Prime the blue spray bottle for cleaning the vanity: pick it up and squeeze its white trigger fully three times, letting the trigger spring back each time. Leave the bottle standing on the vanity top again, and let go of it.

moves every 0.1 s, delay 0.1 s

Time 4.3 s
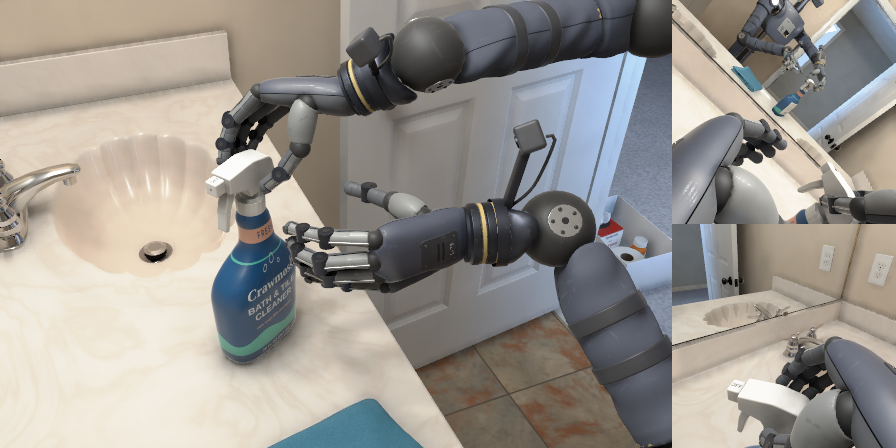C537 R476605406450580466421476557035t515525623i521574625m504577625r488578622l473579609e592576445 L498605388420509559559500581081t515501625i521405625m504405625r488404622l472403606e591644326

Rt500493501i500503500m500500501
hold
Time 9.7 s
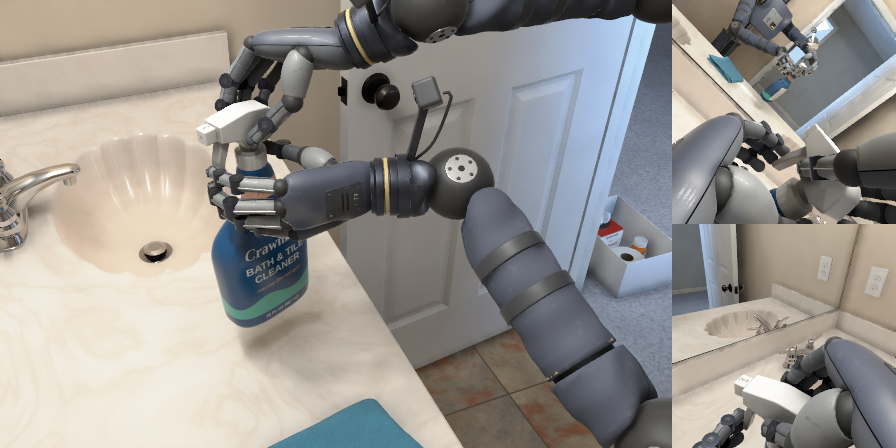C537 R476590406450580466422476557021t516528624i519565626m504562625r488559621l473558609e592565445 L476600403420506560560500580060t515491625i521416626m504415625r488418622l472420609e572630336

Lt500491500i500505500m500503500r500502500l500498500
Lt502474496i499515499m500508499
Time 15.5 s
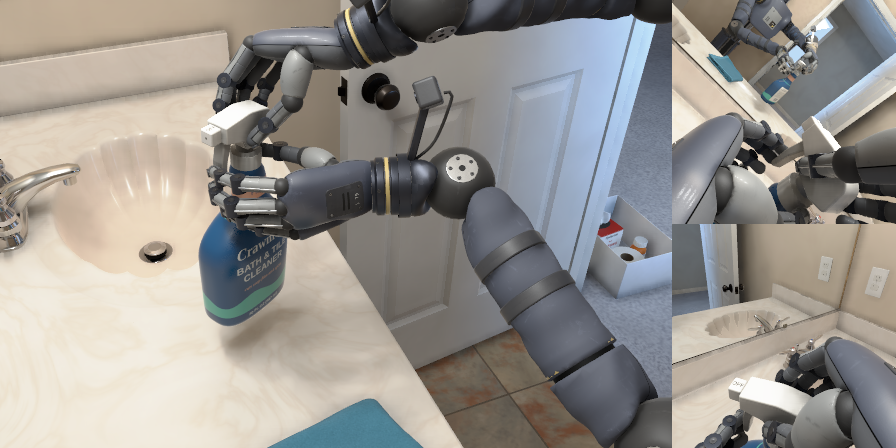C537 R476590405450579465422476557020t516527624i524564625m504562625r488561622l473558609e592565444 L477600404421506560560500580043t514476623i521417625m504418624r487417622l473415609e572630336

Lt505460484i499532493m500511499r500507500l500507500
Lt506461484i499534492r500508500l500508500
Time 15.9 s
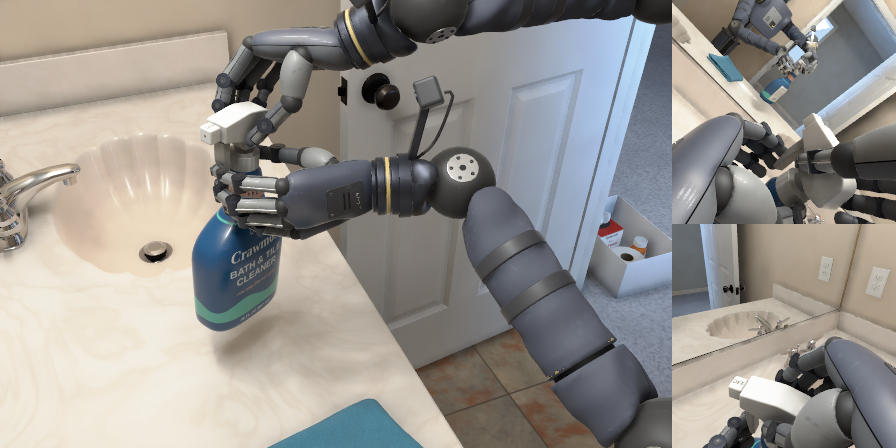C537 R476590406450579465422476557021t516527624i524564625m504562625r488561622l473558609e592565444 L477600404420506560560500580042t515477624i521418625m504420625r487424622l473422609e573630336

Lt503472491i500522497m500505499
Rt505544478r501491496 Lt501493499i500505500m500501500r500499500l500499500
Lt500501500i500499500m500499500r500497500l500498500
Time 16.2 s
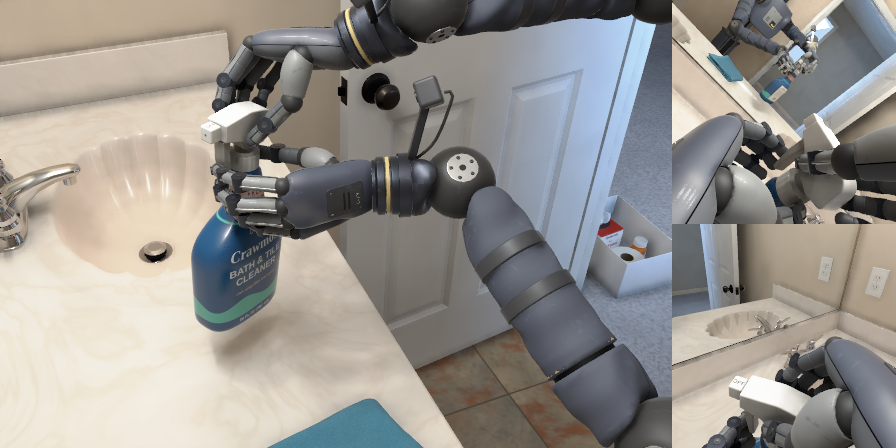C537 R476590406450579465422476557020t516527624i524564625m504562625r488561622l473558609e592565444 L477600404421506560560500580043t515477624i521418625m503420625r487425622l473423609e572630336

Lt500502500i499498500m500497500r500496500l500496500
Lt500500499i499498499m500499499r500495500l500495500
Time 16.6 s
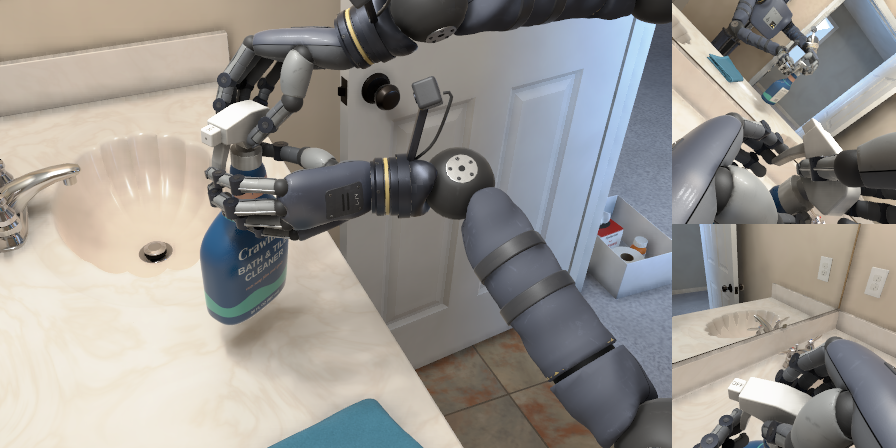C537 R476590406450580466422476557021t516527624i524564625m504562625r488561621l473558609e592565445 L477600404420506560560500580060t515486624i521411625m503411625r487419622l472417609e572630336

Lt500515500i500489500m501492500
Lt500512500i500494500m501493500
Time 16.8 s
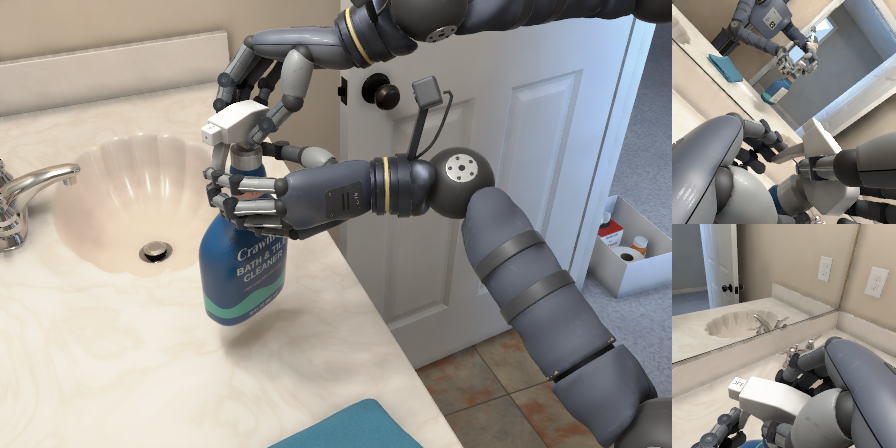C537 R476590406450580466422476557020t516527624i524564625m504562625r488561621l473558609e592565445 L477600404420506560560500580070t515492624i521406626m503408625r487413622l473412609e572630336

Lt500503500i500502500m501499500l500499500
Lt500498500i500507500m500504500
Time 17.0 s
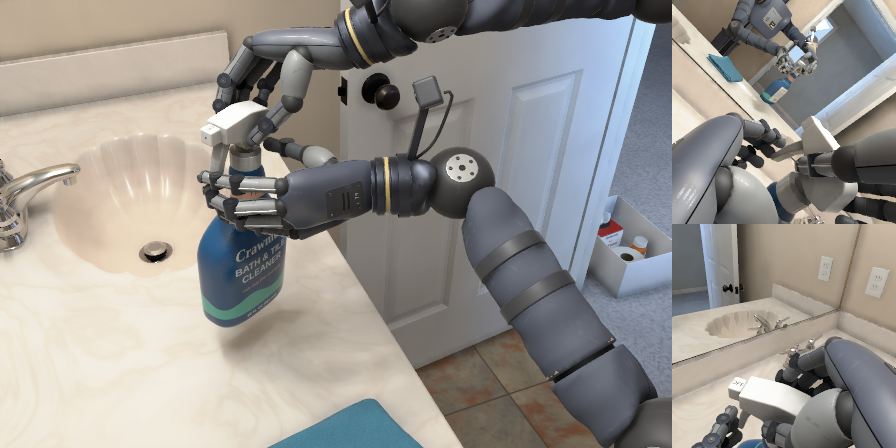C537 R476590406450580466422476557021t516527624i524564625m504562625r488561621l473558609e592565444 L477600404420506560560500580081t515499624i521402625m504403625r487409622l473410608e572630336

Li500507500m500506500l499499500
Ll499498500
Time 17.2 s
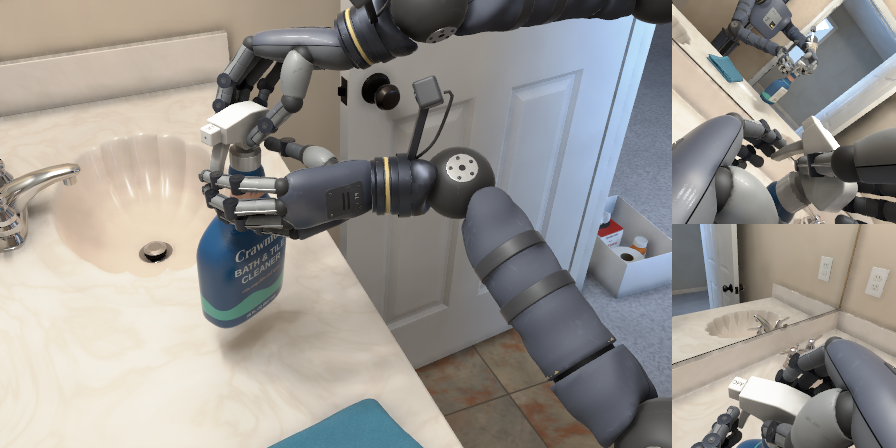C537 R476590406450580465422476557020t516527624i524564625m504562625r488561621l473558609e592565444 L477600404420506560560500580076t515498624i521407625m504406625r487409622l473409609e572630336

Lm500503500
L503498498t500504500i500497500m500498500r500496500l500496498
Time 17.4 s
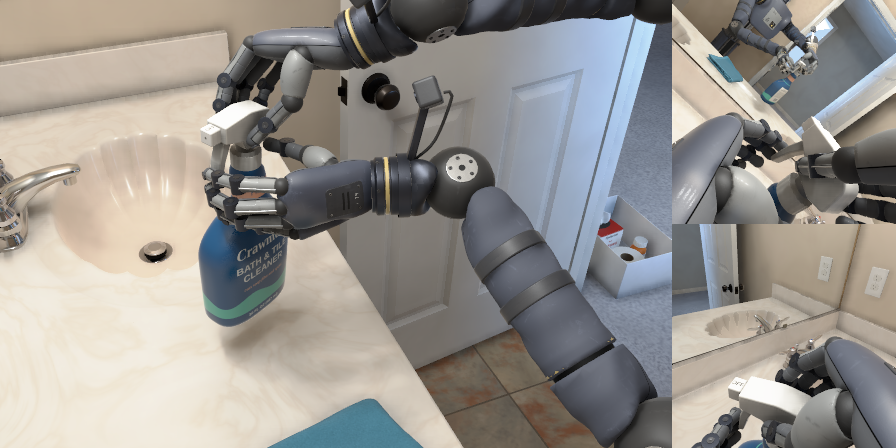C537 R476590406450580466422476557021t516527624i524564625m504562625r488561621l473558609e592565445 L477600404420506560560500580073t515497624i521409625m504408625r487409622l472409608e572630336

L509498494i500496500
R502499500 L516498489i500497500m500497500
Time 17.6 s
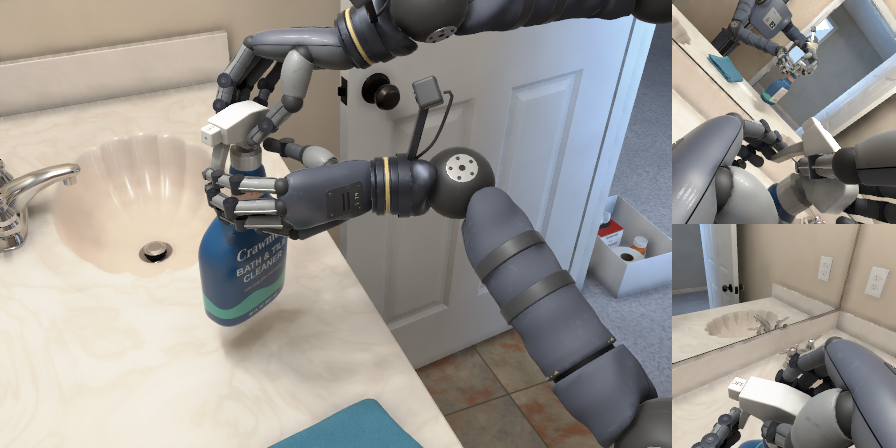C537 R476590406450580466422476557021t516527624i524564625m504562625r488561621l473558609e592565445 L477600403420506560560500580076t515499624i521407625m504407625r487407622l473408608e573631335

R502505500499500500500 L521498485m500499500
R502512500 L524497482e510511481
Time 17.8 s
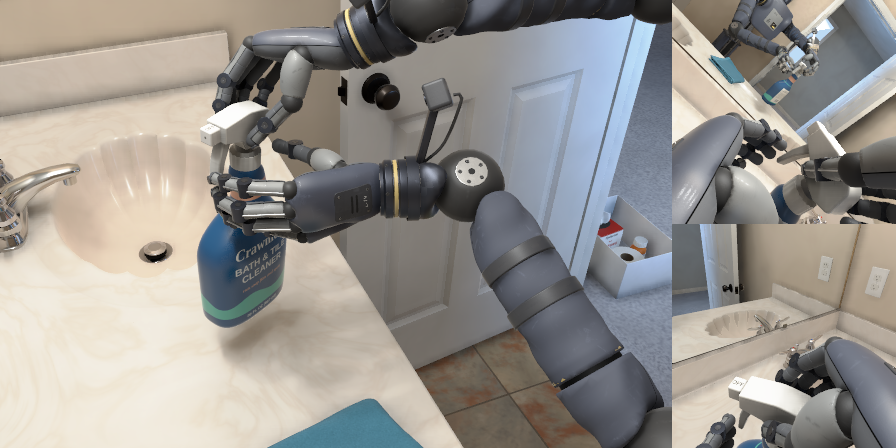C537 R476591406450580465422476557020t516527624i524564625m504562625r488561621l473558609e592566445 L481600401420506560560500580080t515501624i521405625m504405625r487405622l473408608e575633332

R502519500499500499500 L527497480e511511478
R502522500499500498500 L530497478e513512478
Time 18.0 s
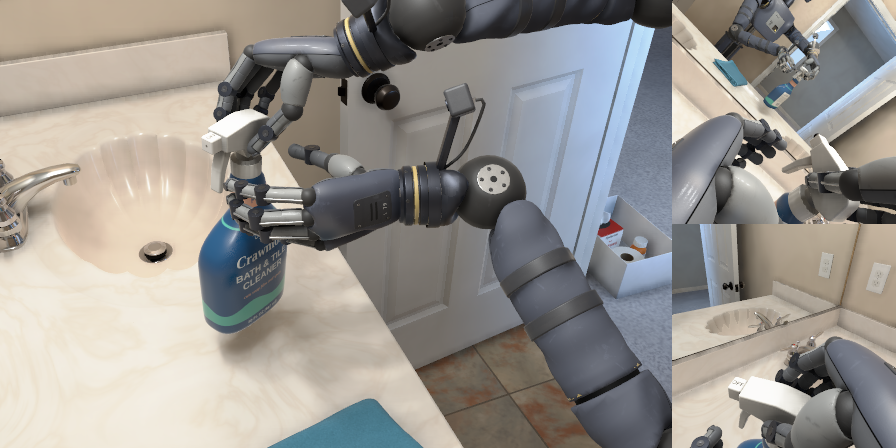C537 R476595406451580465421477557021t516527624i524564625m504562625r488561621l473558609e592568445 L486599396420506560560500580080t515501624i521405625m504405625r487405622l473408608e577635327

R502519500 L531497477e515512478
R502513500499500500500 L529496478e514510480
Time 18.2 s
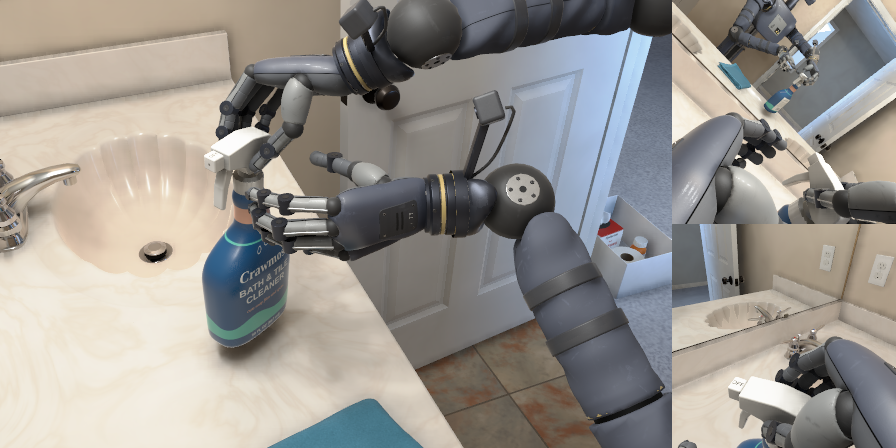C537 R476600406452580464421479558020t516527624i524564625m504562625r488561621l473558609e592571444 L492599392420506560560500580080t515501624i521405625m504405625r487405622l473408608e581638322

R502508500499500500500 L525496482e512508483
R502504500 L519498487
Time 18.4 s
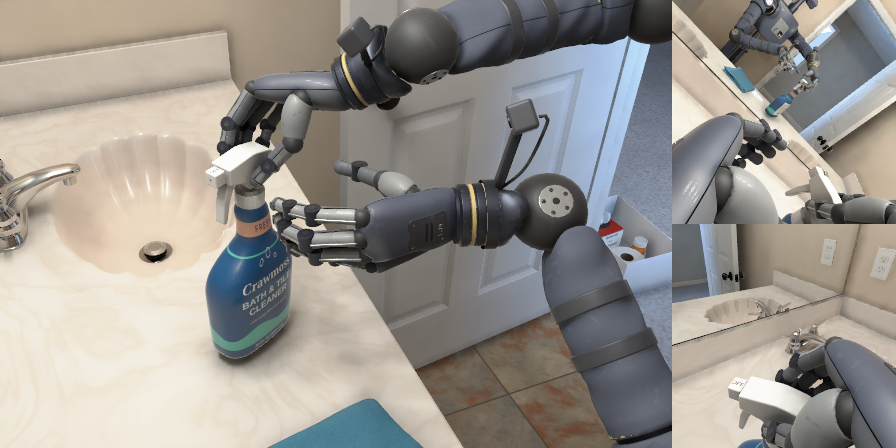C537 R476604406453580464421479558020t516527624i524564625m504562625r488561621l473558609e592572444 L498598387420506560560500580080t515501624i521405625m504405625r487405622l473408608e583640319

L510499494
hold
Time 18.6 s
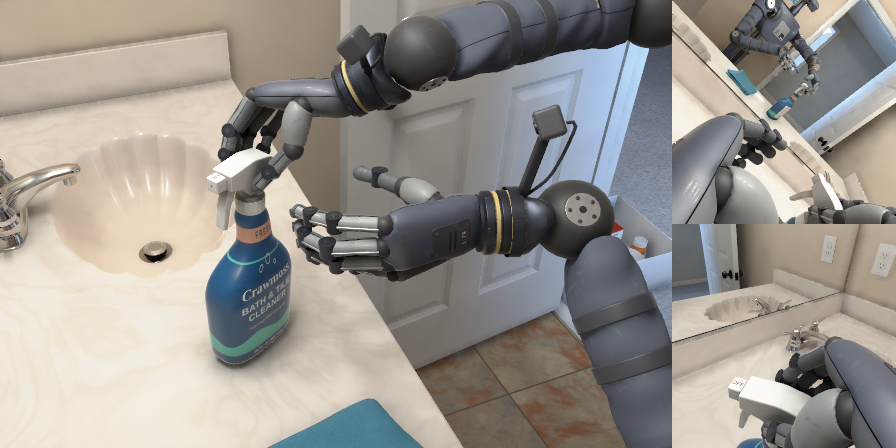C537 R476605406453580463421480558020t516527624i524564625m504562625r488561621l473558609e592572444 L502598385420506560560500580080t515501624i521405625m504405625r487405622l473408608e585641317

hold
hold
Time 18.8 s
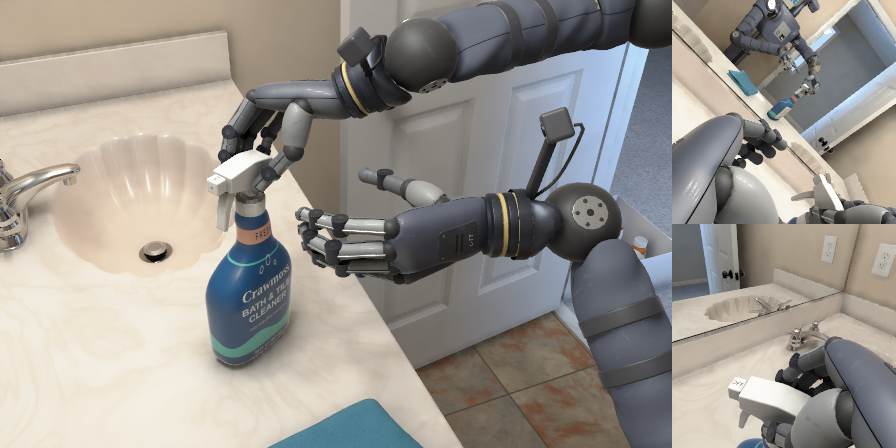C537 R476605406453580463421480558020t516527624i524564625m504562625r488561621l473558609e592572444 L502598385420506560560500580080t515501624i521405625m504405625r487405622l473408608e585641317

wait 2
L500499500
hold
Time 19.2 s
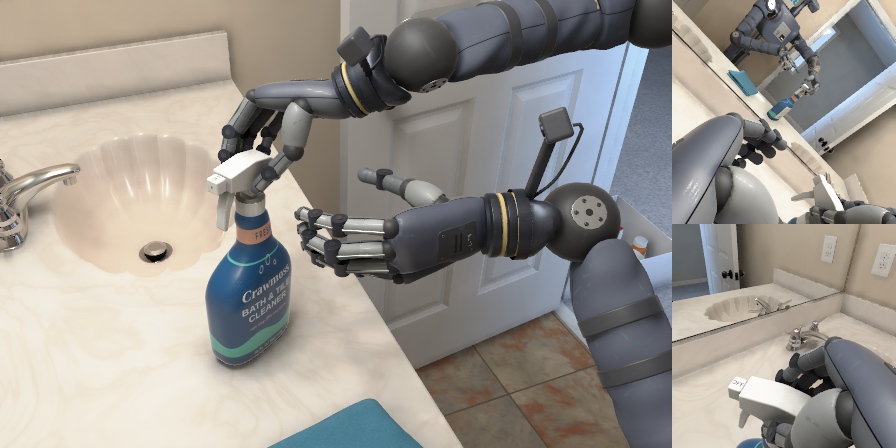C537 R476605406453580463421480558020t516527624i524564625m504562625r488561621l473558609e592572444 L502598385420506560560500580080t515501624i521405625m504405625r487405622l473408608e585641317

L501499500
hold
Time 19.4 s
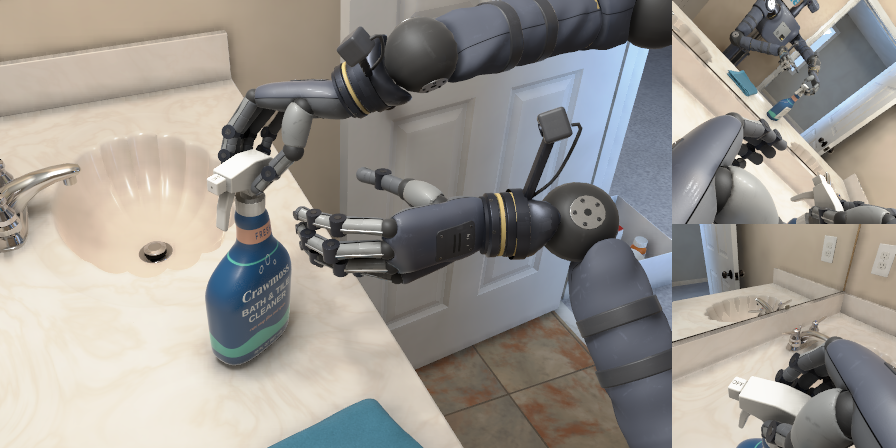C537 R476605406453580463421480558020t516527624i524564625m504562625r488561621l473558609e592572444 L501598385420506560560500580080t515501624i521405625m504405625r487405622l473408608e585641317

hold
R501500500t503530489i496481493m501493497r501496498
Rt500508499i499496499m500498500r500499500
R502499500500500499500t500499500i501501500m500501500r500501500l500501500
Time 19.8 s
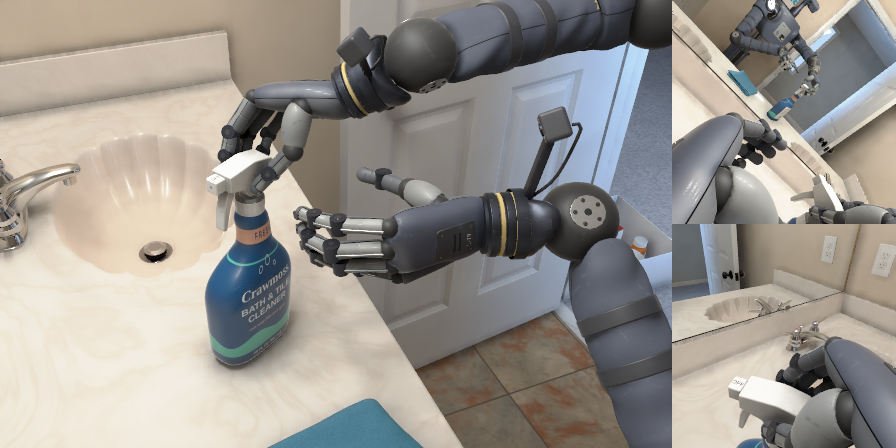C537 R476605405453580463421479558023t516526625i523564626m505563626r488561621l473558609e592573444 L502598385420506560560500580080t515501624i521405625m504405625r487405622l473408608e585641317

Rt500498500i502502500m499503500r500503500l500503500
Rt500498499i501503500m500504500r500504500l500504500
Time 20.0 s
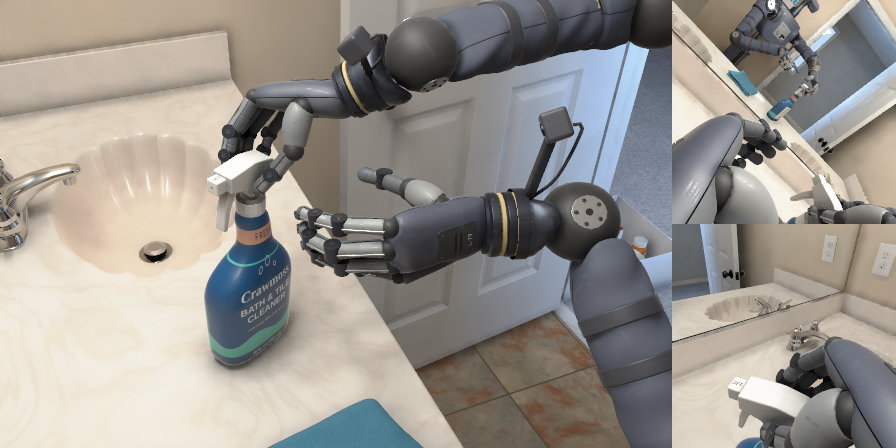C537 R477604406453580463421480558026t517524625i525567626m504565626r488563621l473560609e592572444 L502598385420506560560500580080t515501624i521405625m504405625r487405622l473408608e585641317

Rt500496499i500505500m500505500r500506500l500508500
Rt499490500i500513500m500512500r500512500l500514501
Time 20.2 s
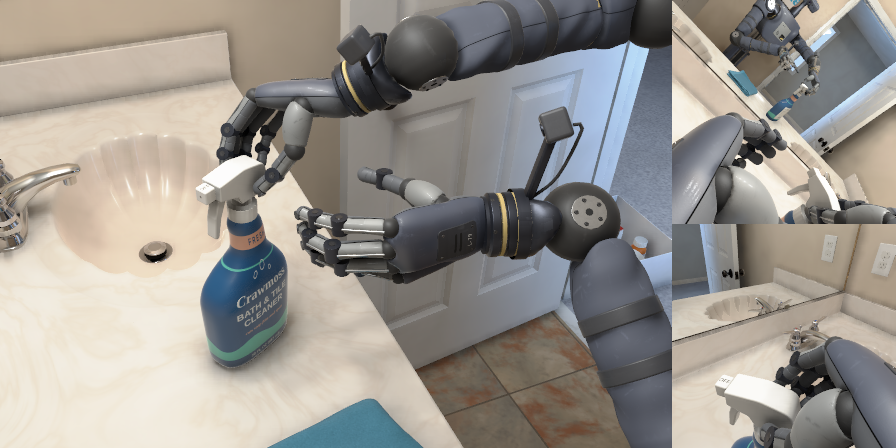C537 R477605406453580463421480558029t516523624i525569626m505567626r488565621l473563609e592572444 L502598385420506560560500580080t515501624i521405625m504405625r487405622l473408608e585641317

Rt499490500i499516499m500513500r500512500l501514501
Ri496514498r499511500l500512500
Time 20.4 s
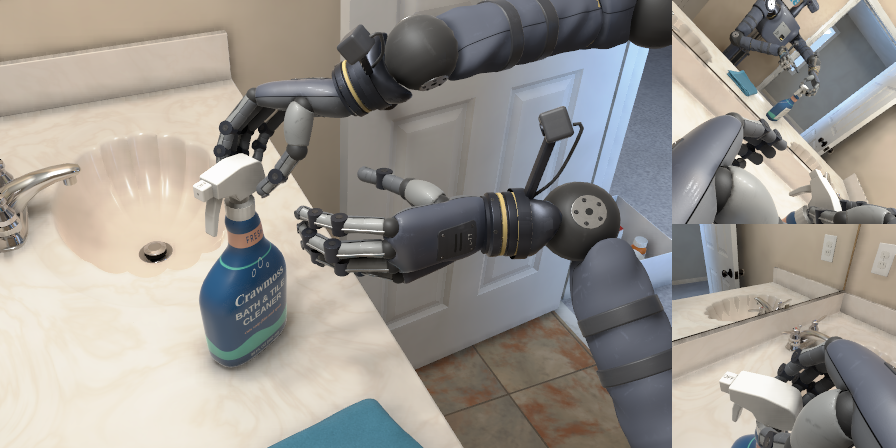C537 R477605406453580463421480558045t516516624i525579626m504576626r488574621l473573610e592572444 L502598385420506560560500580080t515501624i521405625m504405625r487405622l473408608e585641317

Rt499498500i496505499l500508500
Ri497497500l499505500
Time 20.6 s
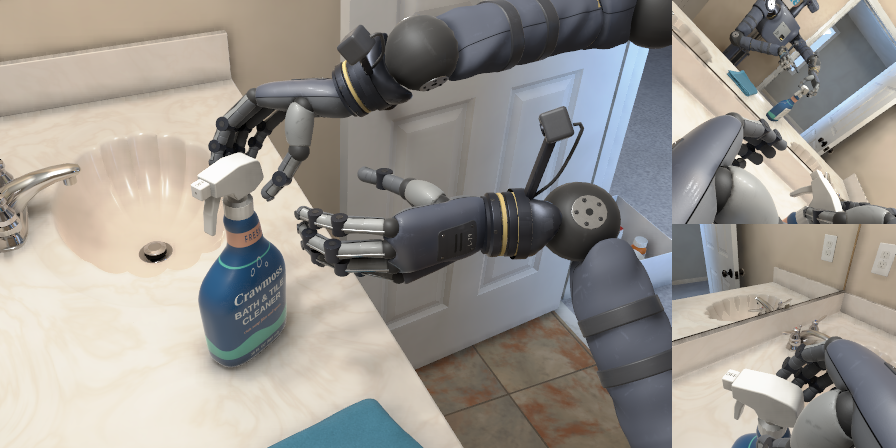C537 R477605406453580463421480558053t515514624i522585624m505580626r488579621l473579609e592572444 L502598385420506560560500580080t515501624i521405625m504405625r487405622l473408608e585641317

Ri499495501
R501498501t500494500i500502500m499506499r500506500l500507500
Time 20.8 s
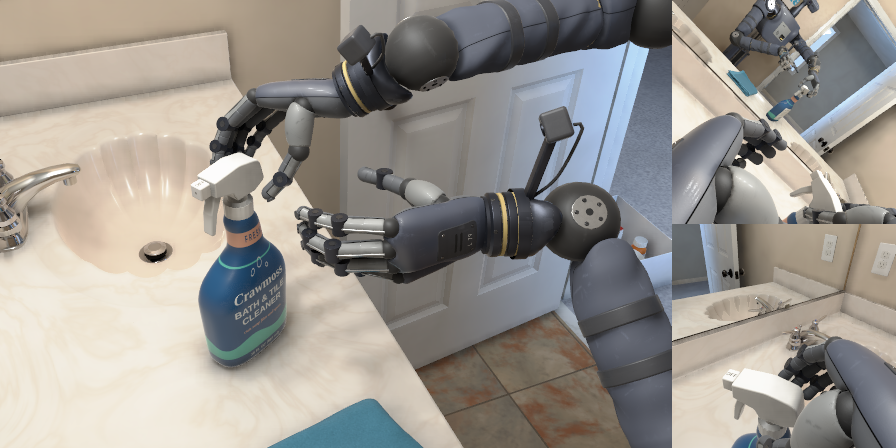C537 R477605406453580463421480558051t515514624i521581625m504580626r487580621l472582610e592572444 L502598385420506560560500580080t515501624i521405625m504405625r487405622l473408608e585641317

R504492503t500492500i500506500m499508499r500508500l500508500
R508484506
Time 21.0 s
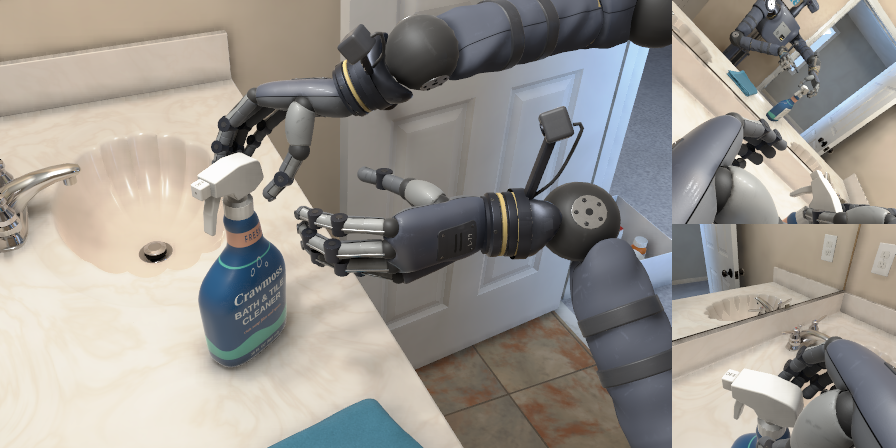C537 R477603406453580463421480558060t515510624i521585625m504585625r487584621l472588610e592572445 L502598385420506560560500580080t515501624i521405625m504405625r487405622l473408608e585641317

R510477508m500503500l500502499
R510471508
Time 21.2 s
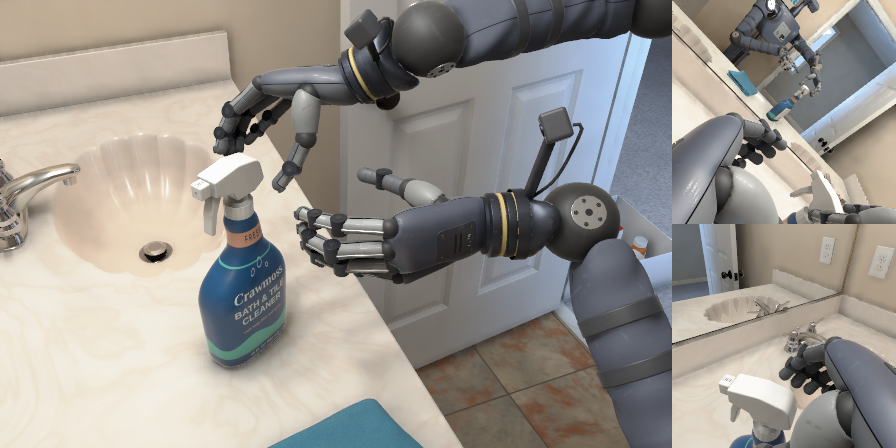C537 R479599408453580463421480558065t515507624i521587625m504587625r487587621l472589609e593569449 L502598385420506560560500580080t515501624i521405625m504405625r487405622l473408608e585641317

R509466507
R507464505
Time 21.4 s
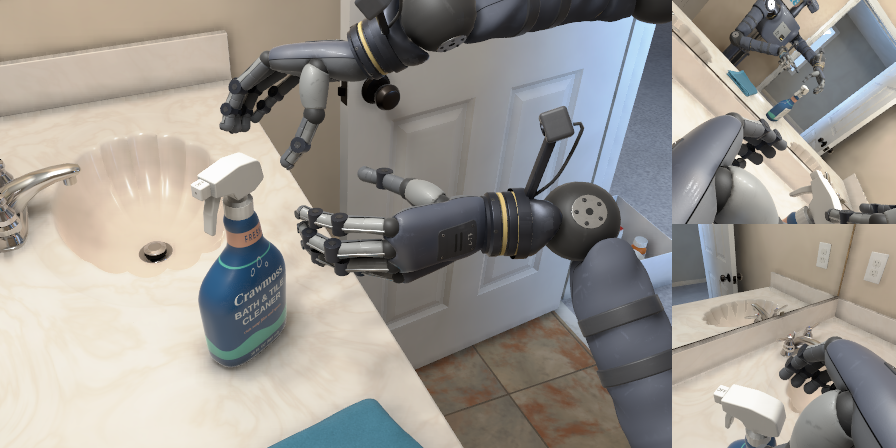C537 R481592409453580463421480558066t515506624i521587625m504588625r487587621l472589609e595565451 L502598385420506560560500580080t515501624i521405625m504405625r487405622l473408608e585641317

R504469503l501499501
R502478501500500500500
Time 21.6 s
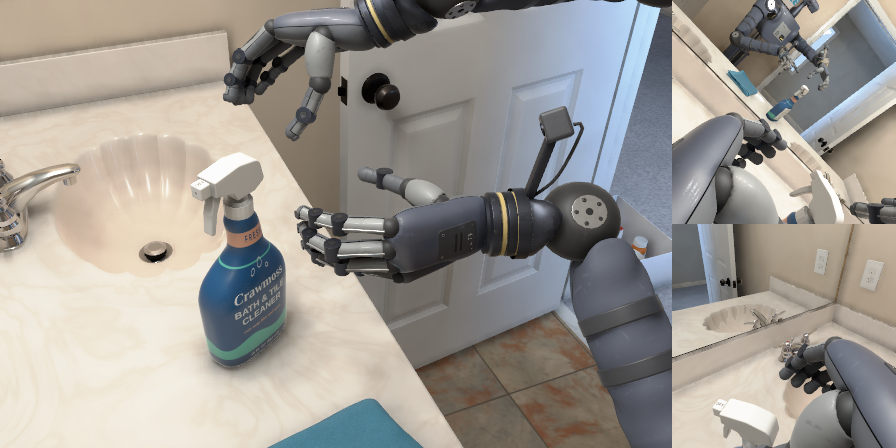C537 R482585410453580463421480558066t515506624i521587625m504588625r487587621l472590609e595562452 L502598385420506560560500580080t515501624i521405625m504405625r487405622l473408608e585641317

R501488500l501500500
Rl500501500
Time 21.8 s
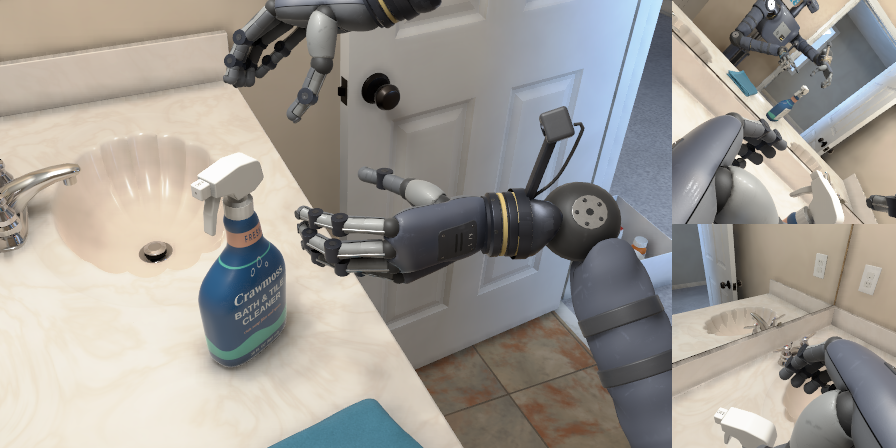C537 R483582410453580463421480558066t515506624i521587625m504588625r487587621l473589609e595560452 L502598385420506560560500580080t515501624i521405625m504405625r487405622l473408608e585641317

hold
hold
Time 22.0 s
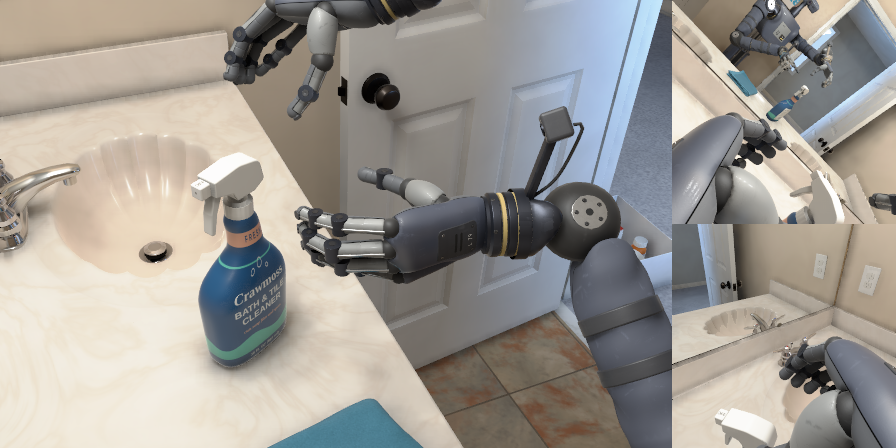C537 R483582410453580463421480558066t515506624i521587625m504588625r487587621l473588609e595560452 L502598385420506560560500580080t515501624i521405625m504405625r487405622l473408608e585641317

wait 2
R499501500
hold
